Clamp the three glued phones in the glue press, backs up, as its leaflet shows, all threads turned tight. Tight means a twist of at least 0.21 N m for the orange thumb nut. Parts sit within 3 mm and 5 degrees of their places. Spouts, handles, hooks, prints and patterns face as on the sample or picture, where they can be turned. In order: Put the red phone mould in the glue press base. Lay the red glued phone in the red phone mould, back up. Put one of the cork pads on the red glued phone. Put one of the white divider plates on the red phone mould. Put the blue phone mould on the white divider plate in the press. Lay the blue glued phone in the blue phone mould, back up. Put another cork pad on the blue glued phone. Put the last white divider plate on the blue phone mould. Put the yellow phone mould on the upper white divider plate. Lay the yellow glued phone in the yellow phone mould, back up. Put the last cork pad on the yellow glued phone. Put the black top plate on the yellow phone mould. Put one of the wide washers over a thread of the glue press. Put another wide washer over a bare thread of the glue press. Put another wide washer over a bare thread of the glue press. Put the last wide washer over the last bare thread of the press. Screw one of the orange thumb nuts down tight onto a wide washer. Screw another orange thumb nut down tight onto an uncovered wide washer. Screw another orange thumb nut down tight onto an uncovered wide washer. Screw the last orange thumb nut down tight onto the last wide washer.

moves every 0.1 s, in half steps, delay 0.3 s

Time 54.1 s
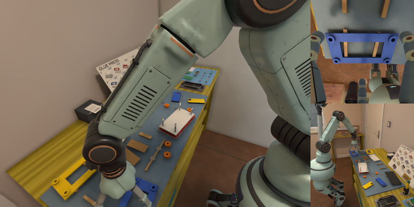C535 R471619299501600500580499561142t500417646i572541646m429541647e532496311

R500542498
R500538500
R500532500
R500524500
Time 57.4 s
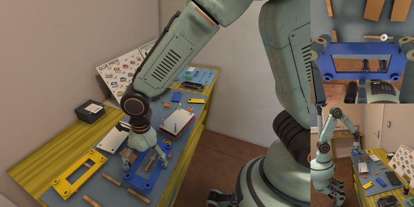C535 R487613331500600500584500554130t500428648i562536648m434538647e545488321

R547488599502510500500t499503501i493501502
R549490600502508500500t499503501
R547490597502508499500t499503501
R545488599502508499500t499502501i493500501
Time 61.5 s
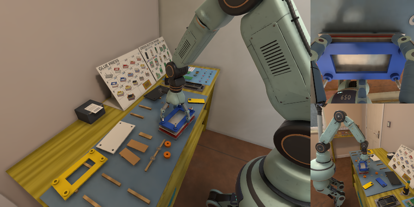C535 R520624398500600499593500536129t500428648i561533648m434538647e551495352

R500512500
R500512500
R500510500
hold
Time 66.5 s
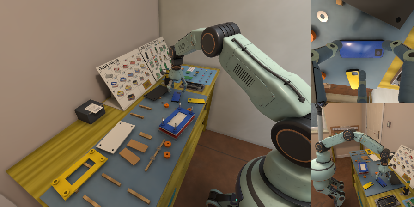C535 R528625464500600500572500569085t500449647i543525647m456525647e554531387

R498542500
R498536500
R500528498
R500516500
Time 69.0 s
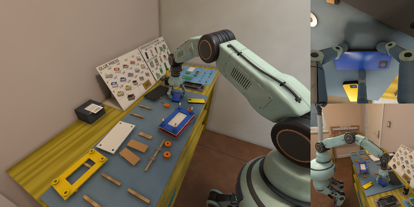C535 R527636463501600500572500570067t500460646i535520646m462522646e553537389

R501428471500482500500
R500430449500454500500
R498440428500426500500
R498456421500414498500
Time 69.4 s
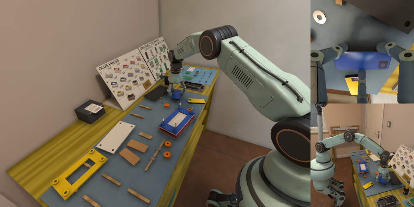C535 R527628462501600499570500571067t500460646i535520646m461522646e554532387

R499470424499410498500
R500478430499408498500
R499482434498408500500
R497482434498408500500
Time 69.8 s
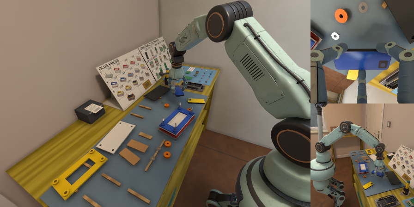C535 R527616448501600501529499596066t500460646i535519646m462522646e554514376

R499484434500410500500
R499484434500410498500i496500500
R499484434499410498500
R497484434498408500500
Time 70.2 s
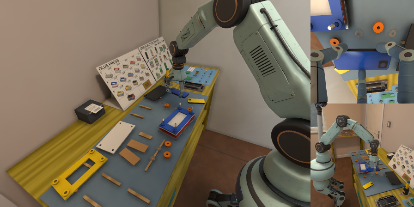C535 R527611433501600500461500592066t500460646i535519646m462522646e555503365

R499484432498410500500
R499486426500410500500
R499490418500410500500
R499504416498418500500i495501499
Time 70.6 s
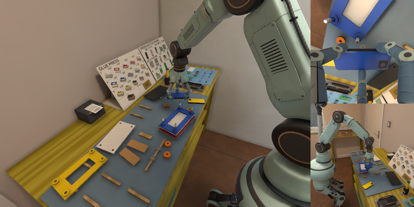C535 R526608418500600501411500546066t500460646i535519646m462522646e557495355

R499520418499428498500
R498540440498456500500
R499554469
R500552490i497498499
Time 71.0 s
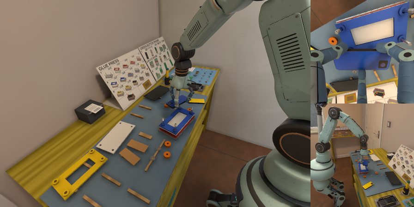C535 R526607401500600501402500482066t500460646i534519646m462522646e559488344

R500538498500500500500
R500520500
hold
Ri496501500
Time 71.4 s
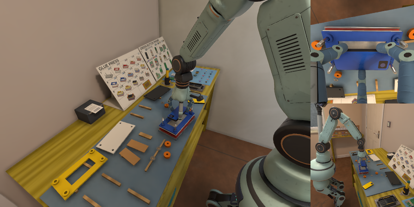C535 R526617392500600500407500463066t500460646i534519646m461522646e557489344

hold
R500500500
R500504500500502500500
R500508500
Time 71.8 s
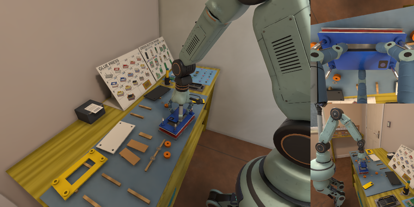C535 R526619392500600500407500463066t500460646i534518646m462522646e556490346

R498508500500502498500
R498508500
R500508500
R500510500500502500500
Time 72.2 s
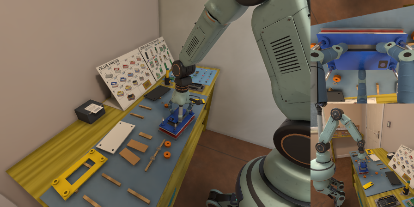C535 R526621392500600500407500464066t500460646i534519646m461522646e555491346

R500510500
R500508500
R500506500
R500506500
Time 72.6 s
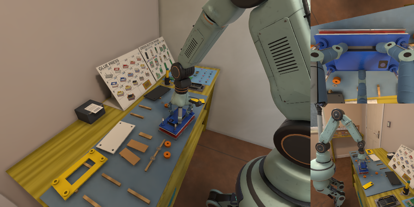C535 R525623392501600500406501465066t500460646i534519646m461522646e554492347

R500506500
R500504500
R500502500
hold
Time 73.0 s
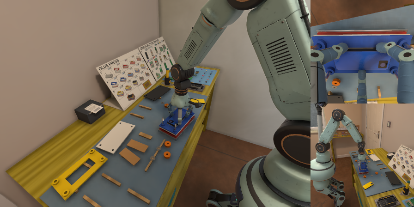C535 R525624392501600500406501465066t500460646i534519646m461522646e553492348

hold
R502500500
R502500499
R502500499500498500500
hold
R500500500i495501499m507495499
hold
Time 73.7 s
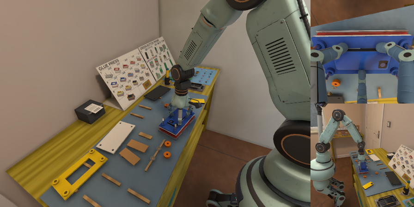C535 R526625392501600500406501465066t500460646i534519646m461522646e553493348

Ri496501500m505496500
Rt500501500i499500500m502499500
Rt500499500i501500500m499501500
R500502500t500496500i503501500m498502500
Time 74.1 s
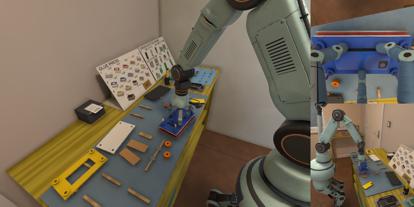C535 R526625392501600500407501464066t500460646i534519646m461522647e553493348

Rt500494500i505503500m496503500
Rt500492500i508505500m495503500
Rt500495500i508506500m494504500
Ri507506500
Ri505504501
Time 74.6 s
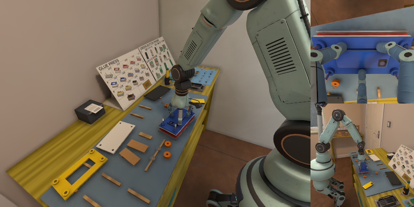C535 R526625392501600500407501464071t500457647i536519646m460523647e553493348

Rm498502500
hold
Rm503498500
Ri501501500m505497500
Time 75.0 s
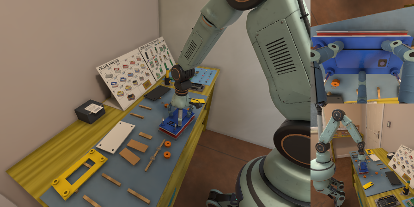C535 R526625392501600500407500464086t500452647i544525647m454527646e553493348

R500498500t500505500i497498500
R500478500i496498500m504497500
R499454498t500505500i496497500m504497500
R488432489t500503500i496497500m504497500
R472426479500498500500i496497500m504498500
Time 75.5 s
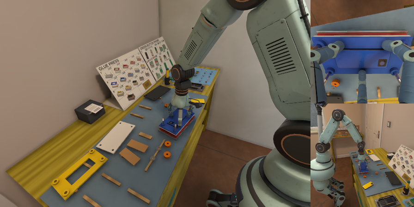C535 R526623392501600500407501464078t500455647i542525647m458524647e554492347

R449446461500492500500i499499500m501500500
R431472445500486500500t500505499i494497499m506497499
R422496437500484500500t500501500i499500500m501500500
R420512436500482500500t500504499i495497499m505497499
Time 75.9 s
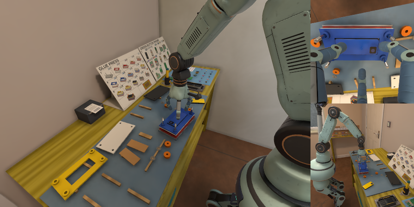C535 R520609387501600500408501462070t500458647i538522647m462522647e558486338

R422520439498480501500t500498500i500500501m500500501
R422522439498478501500
R424524439500476502500
R424524437500476502500i501500500
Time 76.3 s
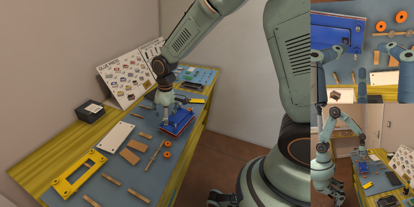C535 R505610375501600501413502451063t500461646i535520646m465520646e554487336

R422524437498478501500
R424524437498480501500
R426524440500480502500
R429524442500482502500
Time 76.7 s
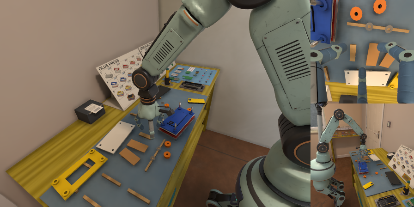C535 R488615362501600501423501437066t500459646i536520647m465521647e544491334

R440524451500488502500
R452522460500492502500
R464520471500494502500
R476518480
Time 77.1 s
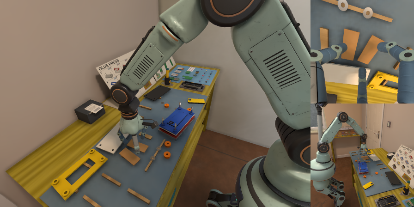C535 R472620350501600500432501427066t500459646i536520647m465521647e533498331

R488512489500498500500
hold
hold
hold
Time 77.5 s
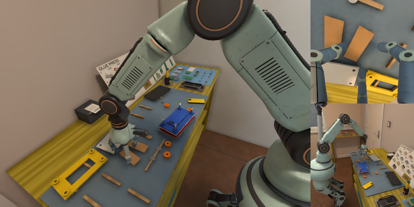C535 R465624344500600501435501424066t500459646i536520647m465521647e527503329

R504514501
R506530501498498500500
R503538503
R502540500
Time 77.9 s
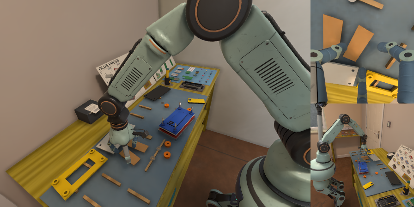C535 R465626344500600501435501424066t500459646i536520647m465521647e526503329

R502534500
R502524500
R500514500
hold
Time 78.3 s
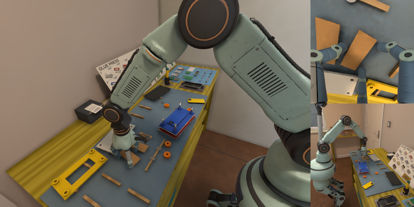C535 R466633344501600500436500423066t500459646i536520647m465521647e523507330

hold
hold
Rt500511501i489494500m510494500
R500498500
Rt500502500i498499499m502499499
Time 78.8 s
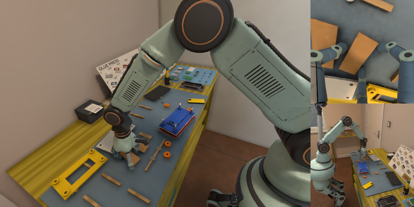C535 R466635344500600500436500423066t500459646i536520647m465520647e522508331

Rt500502498i498498498m503497498
Ri500498499
Rt500507499i496496499m505495499
Ri497496500m503496500
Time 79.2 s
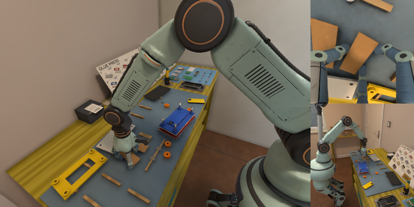C535 R466635344500600500436500423054t500464647i529518647m471518647e522508331

Rt500505500
Rt500505499
hold
hold
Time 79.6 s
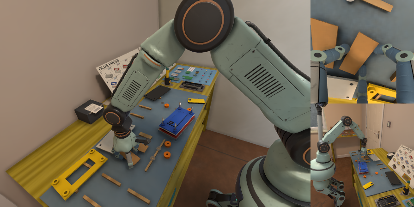C535 R466635344500600500436500423051t500464647i528517646m472517647e522508331

R500480500
R503458503
R517442514500508502500
R534436531500518500500
R550440549500534500500
R564450560500548500500
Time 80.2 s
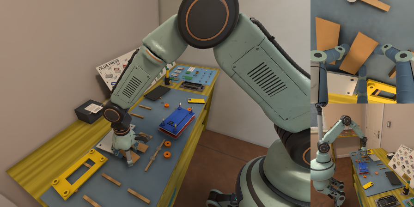C535 R466631344500600500436500423051t500464647i528517647m472517647e524506330

R570460568500560498500
R574466569500568498500
R574470571500574500500
R576470571500576500500
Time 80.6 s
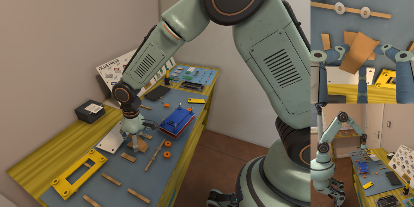C535 R476618354499600500419499441051t500464647i528517647m472517647e536496332

R576472571500576498500
R574472569500574498500
R574474571500570498500
R576480571500566498500
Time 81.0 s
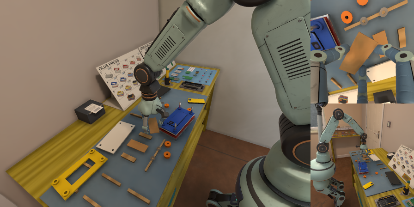C535 R493611369499600500400499492051t500464647i528517647m472517647e547490335

R574496569500556500500
R569514565500544500500
R547538546500524498500
R525554524500508498500
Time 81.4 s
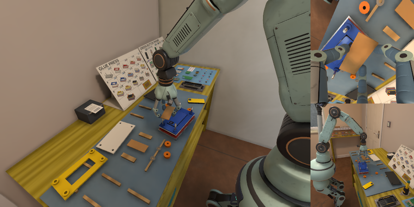C535 R509606384500600500410500544051t500464647i528517647m472517647e556487337

R510552509
R502540500
R500522500
hold
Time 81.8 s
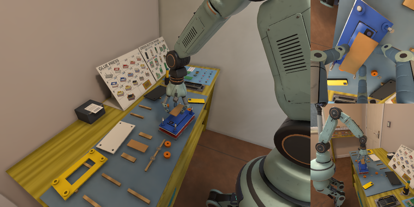C535 R520613394500600500422500562051t500464647i528517647m472517647e556489344

hold
hold
R498502500
R498506500500500498500
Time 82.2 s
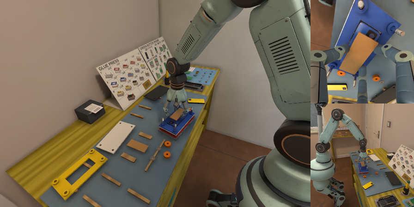C535 R521618394500600500422500562051t500464647i528517647m472517647e554491346

R500510500
R500512502499502498500
R500510502
R500510502500500498500
R500510500500500498500
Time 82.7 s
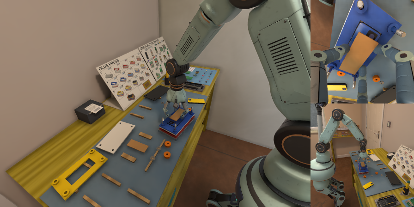C535 R520619394501600500422501562051t500464647i528517647m472517647e553492347

R500510500
R500510500
hold
R500504500
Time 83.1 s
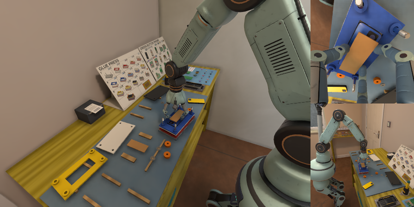C535 R520622394502600500422502563051t500464647i528517647m472517647e552493348

R500504500
hold
hold
hold
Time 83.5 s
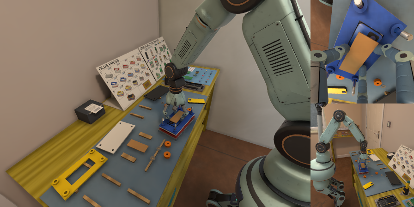C535 R520623394503600500422502563051t500464647i528517647m472517647e551494349

Rt500503500i499498500m501498500
Rt500499500i500499500m501500500
Rt500498500i502501500m498501500
Rt500496500i504502500m496502500
Rt500495500i506504500m493503500
Rt500497500i505503500
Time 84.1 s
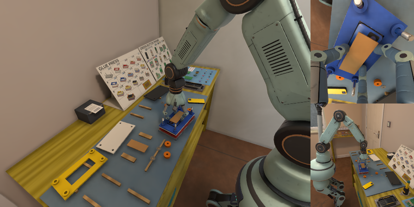C535 R520623394503600500422502563052t500464647i528517647m472517647e551494349

Rt500500499i504502500
hold
Ri501500500
hold
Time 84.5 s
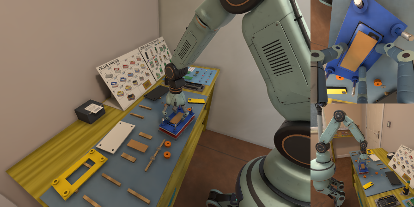C535 R520623394503600500422502563063t500459647i533520647m467520647e551494349

hold
R500476500t500488500i510506500m490505500
R496448499t500476500i521512500m480511500
R483430494500496500500t500465500i530517500m471517500
R462426487498488500500t500469500i528516500m471517499
R431444480498474500500i519511498
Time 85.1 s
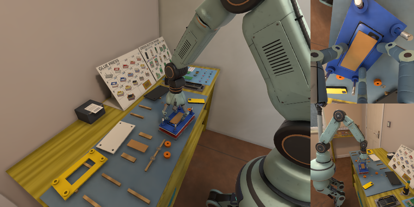C535 R520621395503600500422502563068t500458646i536521647m464521647e552493348

R408472472500460500500t500492499
R398498470500448500500t500497499i503501499
R401512469498440501500
R401518469498434501500t500499500
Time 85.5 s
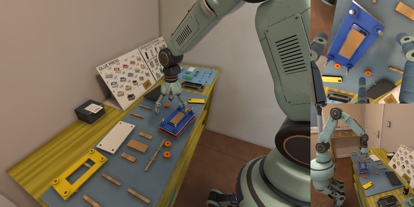C535 R512607392503600500416502555142t500420647i569540647m431540647e554489342

R398520470500432502500
R398522470499432504500
R401522469499436504500
R404522469499440504500
